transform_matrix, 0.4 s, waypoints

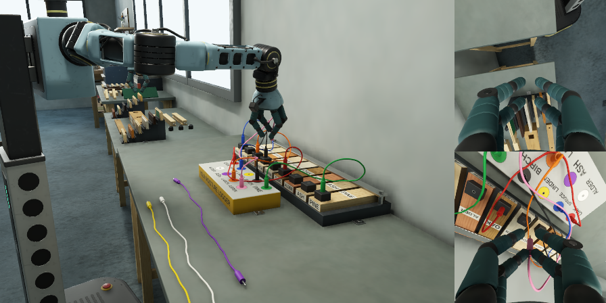R 495 -487 173, 23 16 -96, -40 92 6, 14, tips 19 -15 131, 19 15 131, -19 8 130, -19 -9 130. L 444 363 228, -4 -8 -100, -91 42 0, 14, tips 19 15 131, 19 -15 131, -19 -15 131, -19 15 131. Base. Camera -235 -1320 419, 55 79 -27, 82 -57 -2
right matrix: -0.889 -0.395 0.231 0.495 -0.366 0.917 0.162 -0.487 -0.276 0.059 -0.959 0.173; gripper: 0.014; thumb: 0.019 -0.015 0.131; index: 0.019 0.015 0.131; middle: -0.019 0.008 0.130; ring: -0.019 -0.009 0.130
left matrix: -0.421 -0.906 -0.036 0.444 -0.903 0.423 -0.078 0.363 0.086 0.000 -0.996 0.228; gripper: 0.014; thumb: 0.019 0.015 0.131; index: 0.019 -0.015 0.131; middle: -0.019 -0.015 0.131; ring: -0.019 0.015 0.131
base: 0.000 0.000 0.000

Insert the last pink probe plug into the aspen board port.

right matrix: -0.870 -0.422 0.255 0.496 -0.389 0.906 0.168 -0.491 -0.302 0.047 -0.952 0.132; thumb: 0.019 -0.015 0.132; middle: -0.021 -0.003 0.125; ring: -0.019 0.002 0.125
left matrix: -0.421 -0.906 -0.037 0.444 -0.903 0.423 -0.079 0.363 0.087 0.000 -0.996 0.228; gripper: 0.013; thumb: 0.019 0.015 0.132
